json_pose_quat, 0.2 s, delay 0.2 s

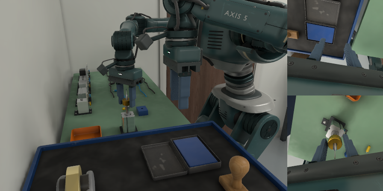R 470 82 116, 0 0 -100, 62 -79 1, 39. L 401 357 225, 2 5 -100, -11 -99 -6, 48. Base. Camera 602 791 424, -24 -90 -37, -96 27 -3
{"right": {"position": [0.470, 0.082, 0.116], "rotation": [0.003, 0.946, 0.325, 0.002], "gripper": 0.039}, "left": {"position": [0.401, 0.357, 0.225], "rotation": [0.027, -0.998, 0.054, -0.008], "gripper": 0.048}, "base": [0.000, 0.000, 0.000]}

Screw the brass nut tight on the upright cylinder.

{"right": {"rotation": [0.002, 0.919, 0.395, 0.002], "gripper": 0.000}}
